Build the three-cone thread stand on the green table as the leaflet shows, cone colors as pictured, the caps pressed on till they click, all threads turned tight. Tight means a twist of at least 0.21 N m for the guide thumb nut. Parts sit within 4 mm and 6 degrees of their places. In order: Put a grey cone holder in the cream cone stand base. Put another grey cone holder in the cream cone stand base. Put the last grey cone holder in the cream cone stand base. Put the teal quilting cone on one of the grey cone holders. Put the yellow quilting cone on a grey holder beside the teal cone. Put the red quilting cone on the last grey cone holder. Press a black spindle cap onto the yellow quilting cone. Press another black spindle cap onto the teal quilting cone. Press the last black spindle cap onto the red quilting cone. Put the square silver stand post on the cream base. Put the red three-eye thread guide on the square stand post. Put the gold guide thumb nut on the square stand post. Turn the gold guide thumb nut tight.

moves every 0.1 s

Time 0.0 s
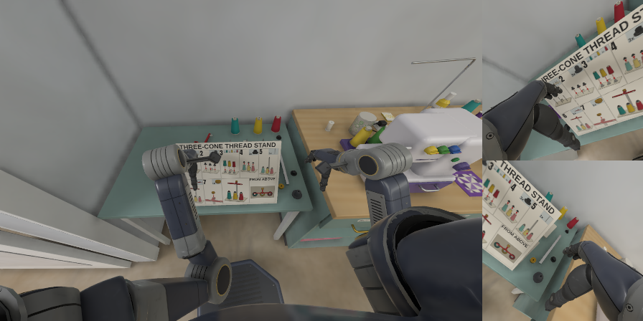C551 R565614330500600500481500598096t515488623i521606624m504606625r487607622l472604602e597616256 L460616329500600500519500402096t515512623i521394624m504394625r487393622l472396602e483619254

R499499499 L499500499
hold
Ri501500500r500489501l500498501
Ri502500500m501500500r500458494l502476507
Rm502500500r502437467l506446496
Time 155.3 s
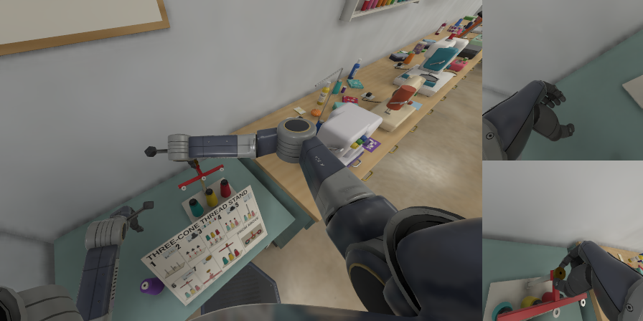C551 R453628351498600501496499600012t516527624i516563625m507545563r490543556l478542551e536569324 L402655297500600500572500430050t515485624i521421626m504421625r488420622l473418609e434623203

R501500498500532500500
R501500498500519499500
hold
R502500499500501500500
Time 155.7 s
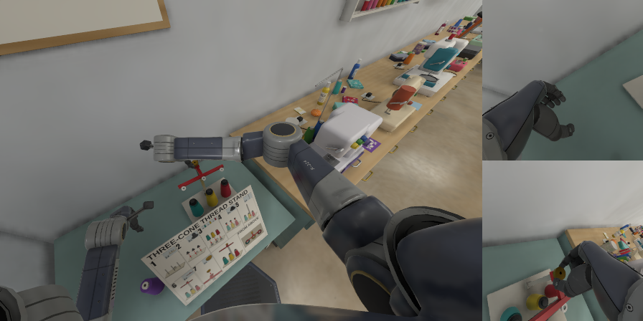C551 R453628351499600501519499598012t516527624i516563625m507545563r490543556l478542551e527570321 L402655297500600500572500430050t515485624i521421626m504421625r488420622l473418609e434623203

hold
hold
hold
R501495499t501507498i500494498
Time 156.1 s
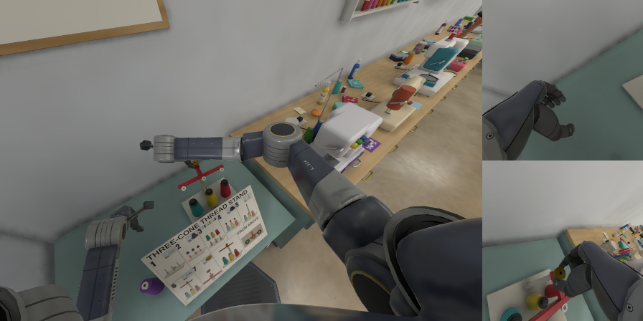C551 R453628351499600501519499598012t516527624i516563625m507545563r490543556l478542551e527570321 L402655297500600500572500430050t515485624i521421626m504421625r488420622l473418609e434623203

R501491499t500502500i500499500
R501486500t500499500i500501500e501490502
R501484499t500498500i500502500
R502489499t500495500i500506500m500500502r500499501l500499501
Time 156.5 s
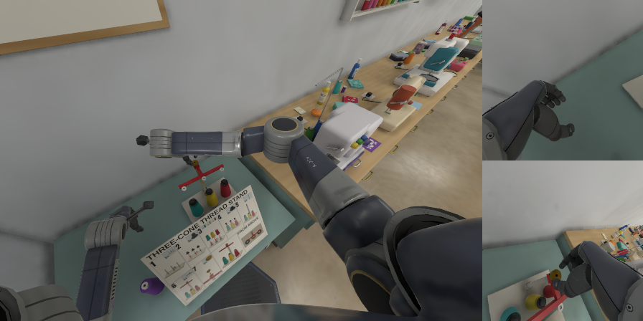C551 R453622351499600501519499598015t516525624i516565626m507545563r490543556l478542551e527566322 L402655297500600500572500430050t515485624i521421626m504421625r488420622l473418609e434623203

Rt500490500i500512500m500499506r500499504
Rt500493500l501498505
Rm500500506r500499507l501499504
Ri499502500m500500505l500500502
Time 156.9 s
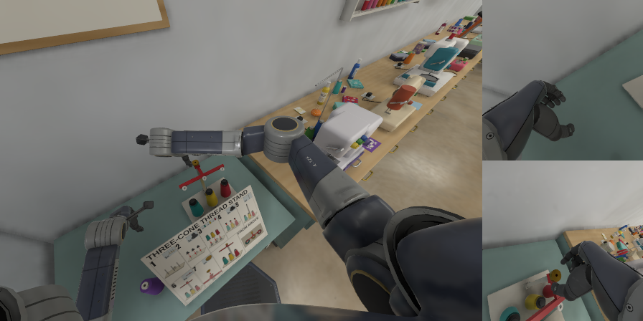C551 R453622351499600501519499598027t515518624i516576626m507544570r490541563l479540555e527566322 L402655297500600500572500430050t515485624i521421626m504421625r488420622l473418609e434623203

R501499499t500498500i500503500m499500505r500499503
Rt499491501i502511501m499500516
Rt499480501i504517501m498517539r500500501l500500501
Rt500478500i506523499m500549548l500500502
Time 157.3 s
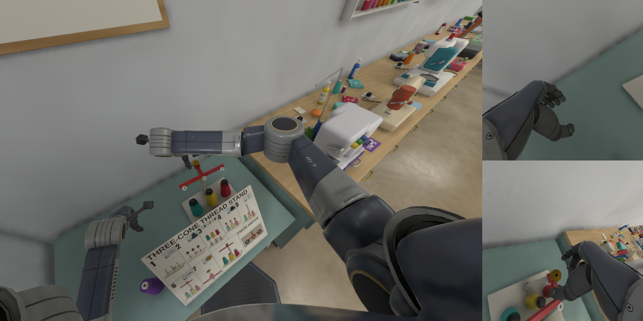C551 R453622351499600501519499598054t514503626i518592627m505551604r490540565l478540556e527566322 L402655297500600500572500430050t515485624i521421626m504421625r488420622l473418609e434623203

Rt501480497i506515498m501558532r500500502
Ri504510498m502538511l501500502
Rm501520500
hold
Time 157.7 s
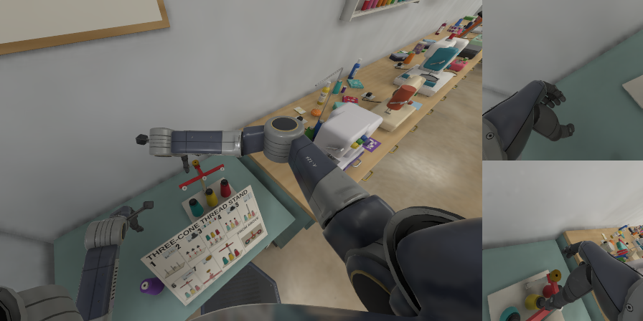C551 R453622351499600501519499598096t516488623i523606624m506604625r490540566l479540558e527566322 L402655297500600500572500430050t515485624i521421626m504421625r488420622l473418609e434623203

Rl500500501
Rm500501500
Rl500499501
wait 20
R502499499499500499500t499507501i500495501m500497500
R503499498499499499500t499517502i500487501m500489500
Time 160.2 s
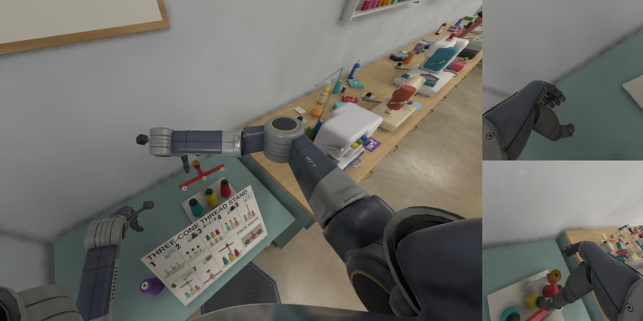C551 R453622351500600500519500598096t515489623i523604625m506606625r490540566l479539559e527566322 L402655297500600500572500430050t515485624i521421626m504421625r488420622l473418609e434623203

R503499498500491500500t500517501i500486501m500488500
R502500499500480500500t500513500i500489500m500488500
R502500499500466500500t500512500i500489500m500488500e531500508
R502499499500455500500t500515500i500489500m500488500
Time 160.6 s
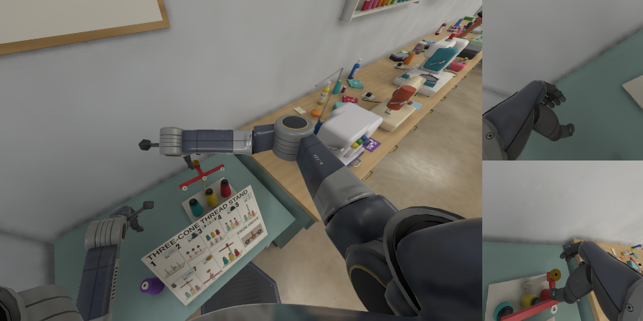C551 R454622351500600500489500599064t515509624i523587626m506589625r490540566l479539559e536567324 L402655297500600500572500430050t515485624i521421626m504421625r488420622l473418609e434623203

R502499499499451500500t500513500i500489500m500488500e544500506
R501500499499451501500t500504500i500489500m500488500
R500499499500456501500t500502500i500495500m500493500e528496502
R500499499500461501500t500502500i500495500m500495500
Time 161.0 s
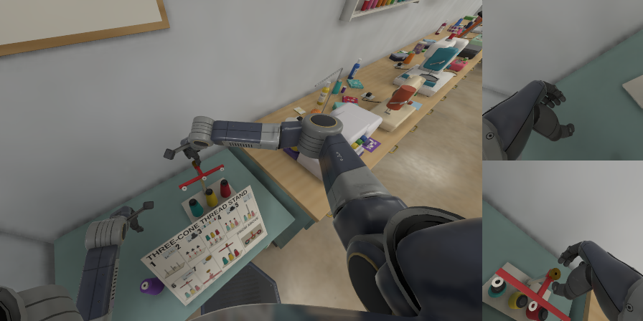C551 R453622350501600500426501567040t515519624i523574626m506575625r490540566l479539559e551566327 L402655297500600500572500430050t515485624i521421626m504421625r488420622l473418609e434623202

R501498499500463501500t500503500m500497500
R501499499500464501500t500503499i500496499r500500499
R501499500500464501500t500501500i501500500
R501500500500463500500e486511498
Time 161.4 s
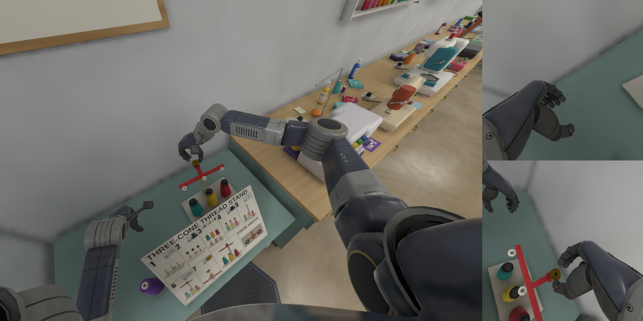C551 R453622351500600500401500517033t515523624i524570625m506572625r490540566l479539559e554570326 L402655297500600500572500430050t515485624i521421626m504421625r488420622l473418609e434623203

R501500499500461500500i500501500
R500500498500463501500r500500501
R500503498500477501500
R501507499
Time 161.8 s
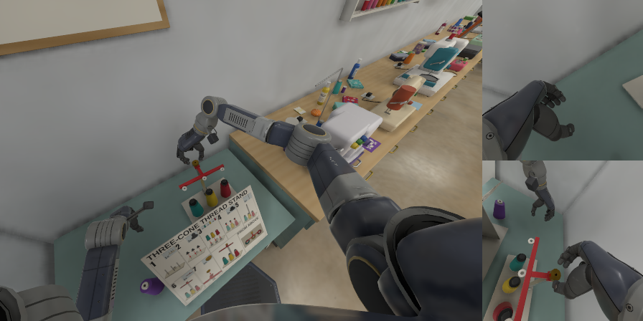C551 R453623350500600499405499469034t515522624i524571625m506572625r490540566l479539559e545573325 L402655297500600500572500430050t515485624i521421626m504421625r488420622l473418609e434623202

R502508499
R502508499
R502507499
R501506499
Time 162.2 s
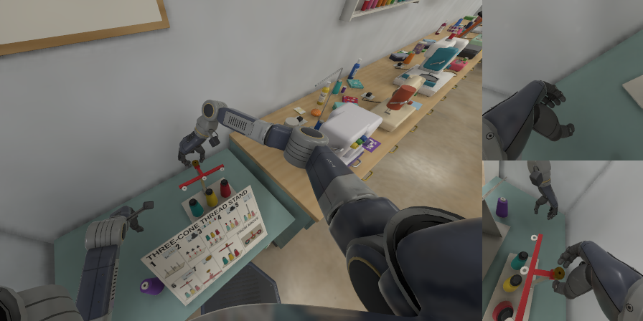C551 R453627350500600500405499468034t515522624i524571625m506572625r490540566l479539559e544575324 L402655297500600500572500430050t515485624i521421626m504421625r488420622l473418609e434623202

hold
hold
hold
Rt500505500i500496500m500495500
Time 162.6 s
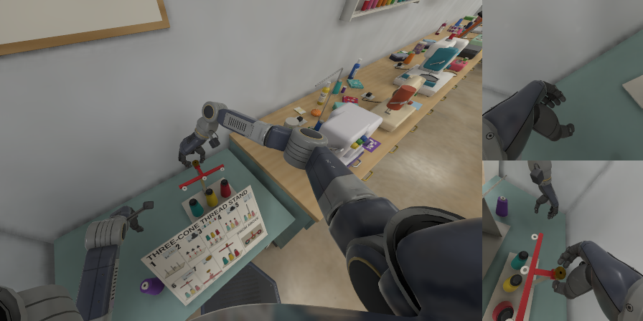C551 R453628350500600500405500468034t515523624i524571625m506572625r490540566l479539559e544576324 L402655297500600500572500430050t515485624i521421626m504421625r488420622l473418609e434623202

hold
Rt500505500i500496500m500495500
Rt500505500i500496500m500495500
Rt500504500i500496500m500495500
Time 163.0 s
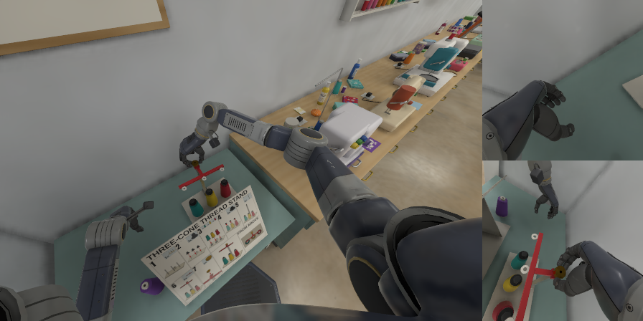C551 R453627350500600500405500468023t515528625i524566625m506565626r490540566l479539559e544576324 L402655297500600500572500430050t515485624i521421626m504421625r488420622l473418609e434623202

Rt500499500i500498500m500499500
Rt500505499m500498499r500500499
Rt501511497i499497499m500496498r500500497l500501498
Rt501515496i499495499m500495498l501500497
Rt501513496i499495498r500500497l501501497
Rt501513496i499493498m499493497r500500497l501501498
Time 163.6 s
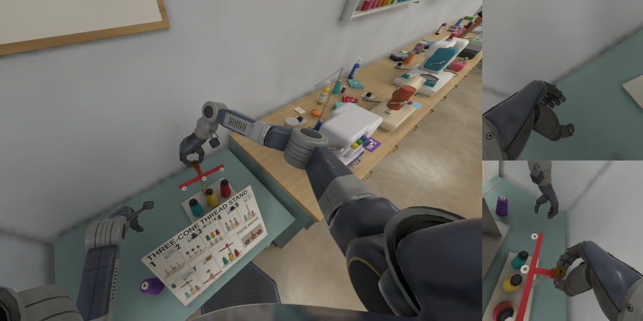C551 R453628350500600500405500468020t515530624i523565625m506565625r491540563l479540556e544576324 L402655297500600500572500430050t515485624i521421626m504421625r488420622l473418609e434623202

Rr500500497l500500498
R501499499500502500500r500500497l500500498e501496501
R501499499500510500500
R502500499501520500500t502513497r500500497l500501498
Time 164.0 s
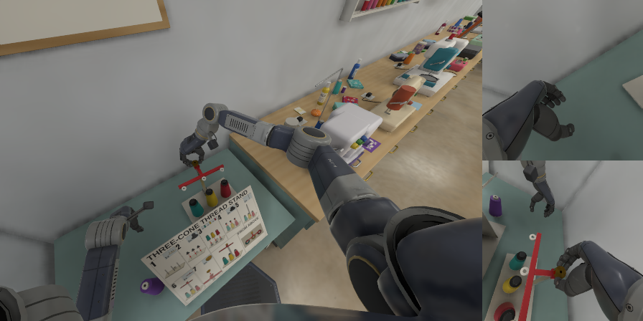C551 R453628350500600500402500479020t514529624i523565625m506564625r491540560l479540554e546575324 L402655297500600500572500430050t515485624i521421626m504421625r488420622l473418609e434623202

R502500499500529500500
R502499499500534500500e519490503
R501499498500535500500m500494498r499501499l500501498
R500500498500535500500e505491502
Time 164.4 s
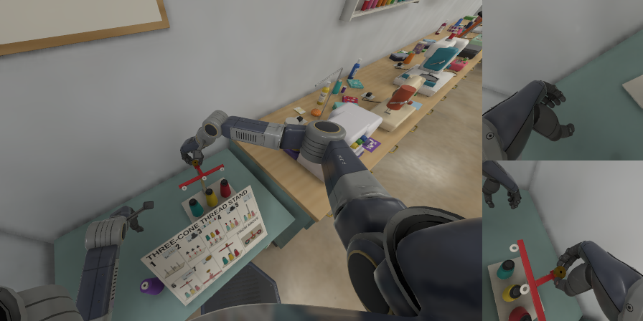C551 R453628350500600500404500529020t514529624i523565625m506564625r490541557l478541552e554571326 L402655297500600500572500430050t515485624i521421626m504421625r488420622l473418609e434623202

R500500499500535500500
R501499499500536500500r500501499
R501499499500539500500
R500500499500542500500e476497500
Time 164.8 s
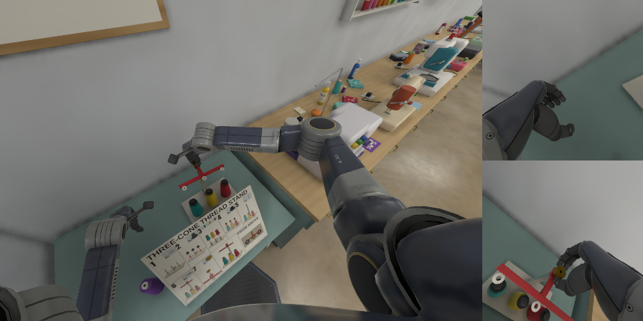C551 R454628350500600500435500576020t514529624i523565625m506564625r490542556l478542551e551569326 L402655297500600500572500430050t515485624i521421626m504421625r488420622l473418609e434623202

R500500499500545500500r500502499
R501499499500548500500e459501495
R501499499500549500500
R501500499500549500500e450500488
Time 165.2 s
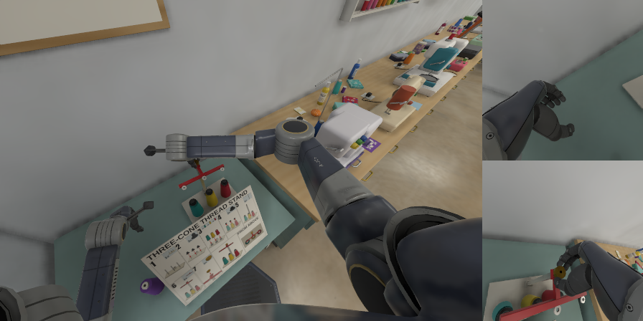C551 R453628351499600500502500600020t514529624i523565625m506564625r490543556l478542551e535570324 L402655297500600500572500430050t515485624i521421626m504421625r488420622l473418609e434623202

R501500499500549499500
R501499498499548499500
R502499497499543500500
R502500498500539500500
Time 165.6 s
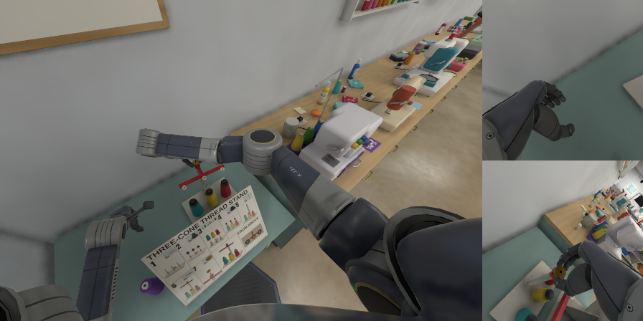C551 R454628351499600500566500575020t514530624i523565625m506564625r490543556l478542551e515570315 L402655297500600500572500430050t515485624i521421626m504421625r488420622l473418609e434623203

R502499498500528499500
R502499498500512499500
R502499499500502500500
R502499499
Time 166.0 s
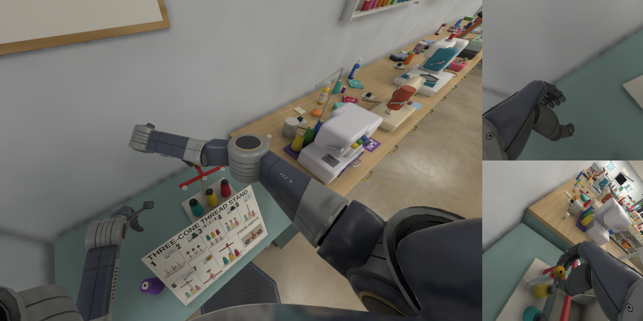C551 R454628351500600500578500562020t515530624i523565625m506564625r490543556l478542551e506569309 L402655297500600500572500430050t515485624i521421626m504421625r488420622l473418609e434623203

Rt503512497
Rt501506498i500497499m500497499
Rt499500500i500501500m500501500
Rt499499500i500502500m500502500
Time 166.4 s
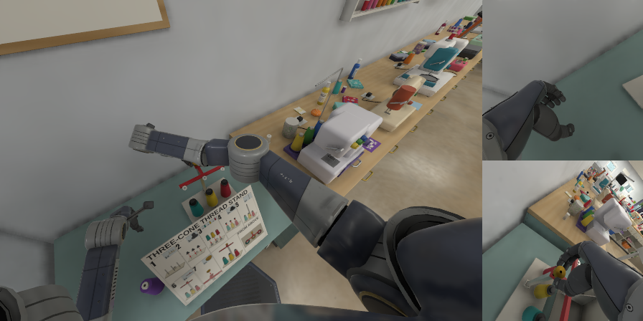C551 R454628351500600500578500563022t514528624i524566625m506565625r490543556l478542551e506569309 L402655297500600500572500430050t515485624i521421626m504421625r488420622l473418609e434623203

Rt500497500i500503500m500503500
Rt500496500i500504500m500504500
Rt500492500i500508500m500508500r500498502l500499502
Ri500505500r500499504l500499503
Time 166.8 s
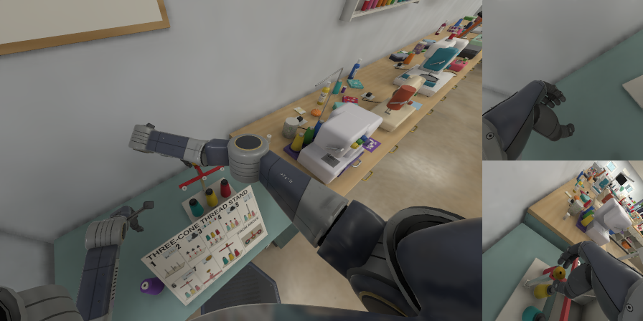C551 R453628351500600500578500563035t514522624i524573625m506572625r490542557l478541552e506569309 L402655297500600500572500430050t515485624i521421626m504421625r488420622l473418609e434623203

Rt501495500i500503500r500497504l501497504
Rt501498500r500499505l501499505
Rr500500504
Rr500500504l500500503
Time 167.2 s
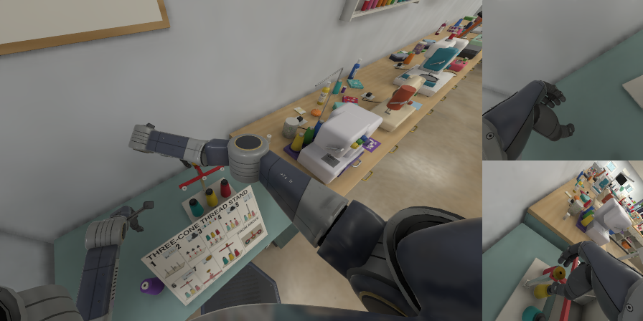C551 R453628351500600500578500563040t515519624i524574625m506574625r490541563l479540557e506569309 L402655297500600500572500430050t515485624i521421626m504421625r488420622l473418609e434623203

Rr500499503
R502500499500494500500r500500502l500500502e506498505
R502500499500485500500
R502499499500472500500r500500501l500500501
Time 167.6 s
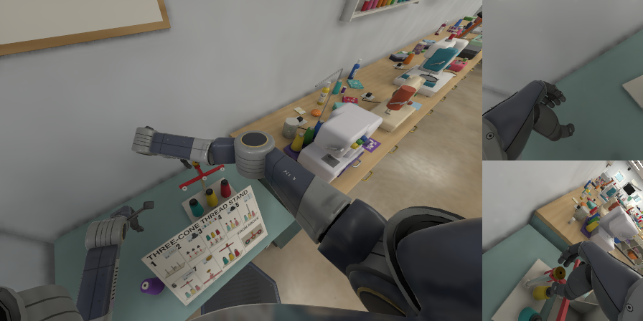C551 R454628351500600500566500575040t515519624i524574625m506574625r490541565l479539559e510569312 L402655297500600500572500430050t515485624i521421626m504421625r488420622l473418609e434623203

R502499499500460500500e541500524
R502500499500454501500
R501500499499452501500
R501499498499452500500e547499514
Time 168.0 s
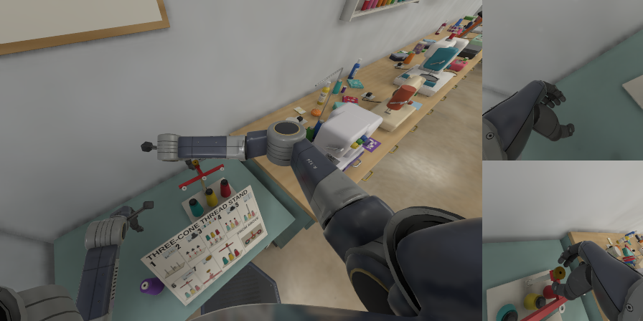C551 R453628351500600500501500600040t515519624i524574625m506575625r490540566l478539560e529570322 L402655297500600500572500430050t515485624i521421626m504421625r488420622l473418609e434623203

R501499498500452500500e546496511
R500499499500452501500
R501499499500452501500e539500504
R501498499500455501500e530496502
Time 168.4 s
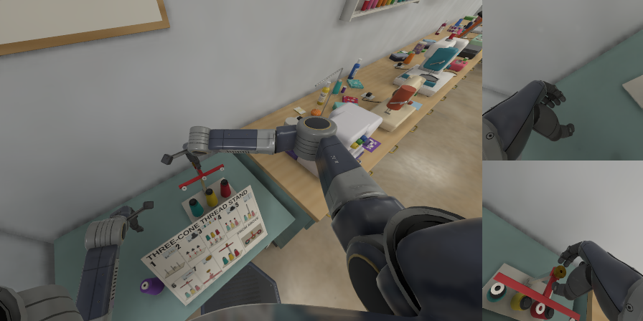C551 R454628350501600500433501575040t515519624i524574625m506575625r490540566l478539560e548569326 L402655297500600500572500430050t515485624i521421626m504421625r488420622l473418609e434623202

R501499500500461501500e520495501
R500499501500465501500
R500498501499466501500
R500499500499466501500
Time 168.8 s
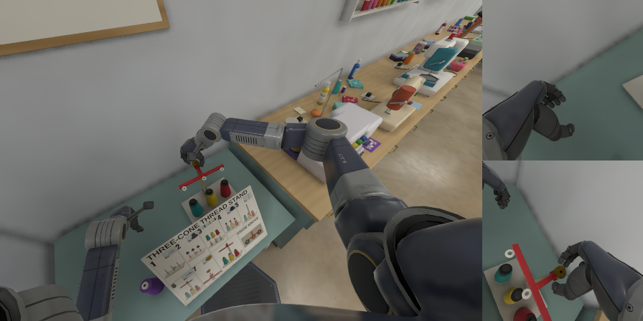C551 R453628351500600500404500529040t515519624i524574625m506575625r490540566l478539560e554569326 L402655297500600500572500430050t515485624i521421626m504421625r488420622l473418609e434623202

R501500500500465500500
R501499499501463500500
R501499498500461500500
R500499498500470501500e475500499
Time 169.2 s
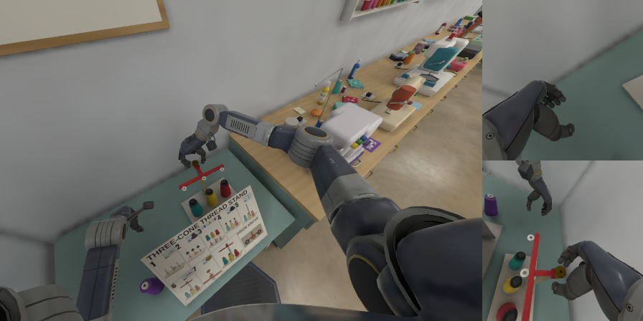C551 R453628350500600499403500474040t515519624i524574625m506575625r490540566l478539560e547575324 L402655297500600500572500430050t515485624i521421626m504421625r488420622l473418609e434623202

R500500498500486501500
hold
hold
hold
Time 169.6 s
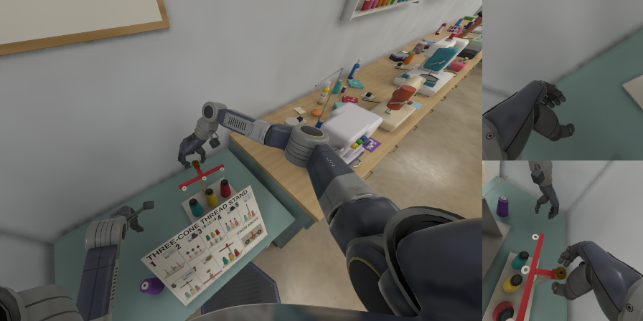C551 R453628350500600500405500468040t515519624i524574625m506575625r490540566l478539560e544574324 L402655297500600500572500430050t515485624i521421626m504421625r488420622l473418609e434623202

hold
R501499500
hold
R501499500
hold
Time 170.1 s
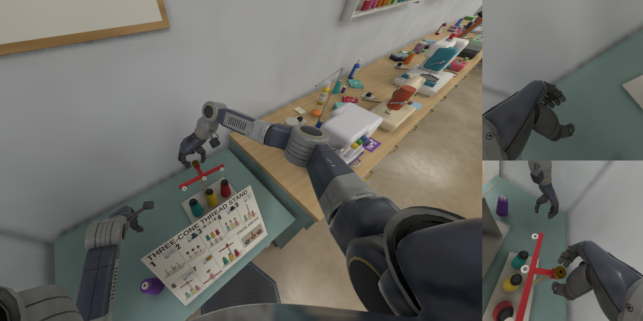C551 R453628351500600500405500468040t515519624i524574625m506575625r490540566l478539560e544574324 L402655297500600500572500430050t515485624i521421626m504421625r488420622l473418609e434623202

hold
Rt500501500i500499500m501499500
R501500499t500505500i500495500m501495500
Rm500495500
Rt500505500i500495500m500495500
Rt500504500i500495500m500495500
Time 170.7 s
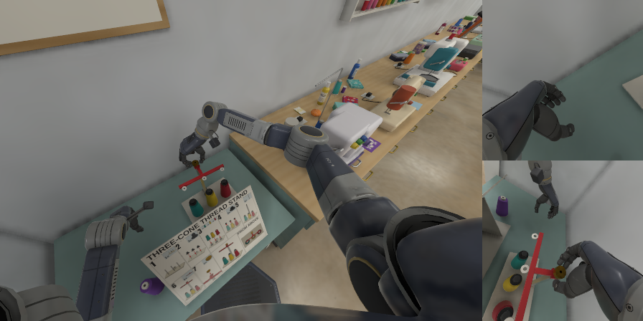C551 R453628351500600500405500468029t515525624i524568625m506569625r490540566l478539560e544574324 L402655297500600500572500430050t515485624i521421626m504421625r488420622l473418609e434623202

Rt500504500i500495500m500495500
Rt500504500i500495500m500495500
Rt500505500i500495500m500495500
Rt500501500i500499500m500499500
Rt500506498i499498499m500498498r500500499l500500499
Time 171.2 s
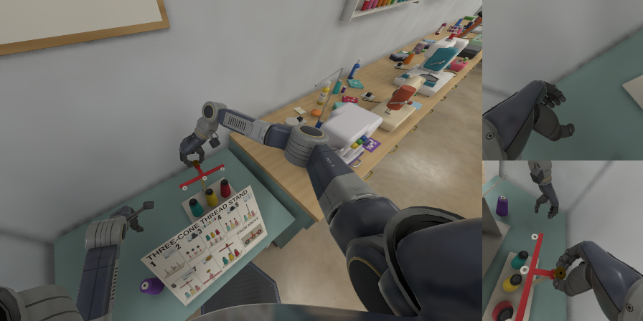C551 R453628351500600500405500468022t515527625i524564626m507564626r490540566l478539560e544574324 L402655297500600500572500430050t515485624i521421626m504421625r488420622l473418609e434623202

Rt501512496i499496498m500495497r500500497l501500497
Rt501514496i499494498m499494497
Rr500500497l501501497
Rm500493498r500500497
Rr500500497l500500498
